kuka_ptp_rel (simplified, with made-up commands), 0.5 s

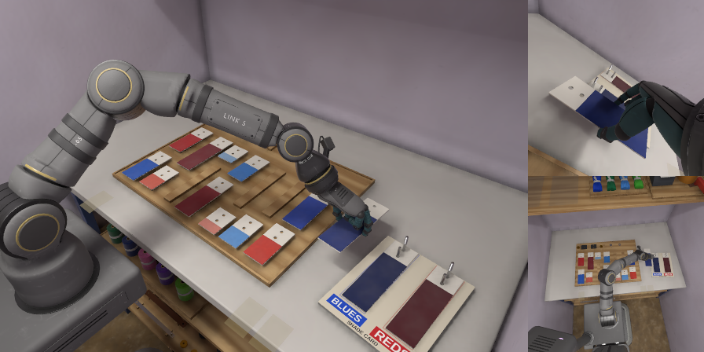R joints -1 51 -52 84 18 31 59, 501 -370 85, 24 -3 -97, -8 -100 1, 33, tips 13 8 105, 12 69 105, 5 37 53. Torso joints 514. Base. Camera -22 -612 651, 58 53 -62, 65 -76 -4

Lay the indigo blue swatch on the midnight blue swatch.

PTP_REL {A1 12.03, A2 4.75, A3 4.40, A4 -10.37, A5 2.26, A6 0.78, A7 -4.29}
GRIP(17.4)
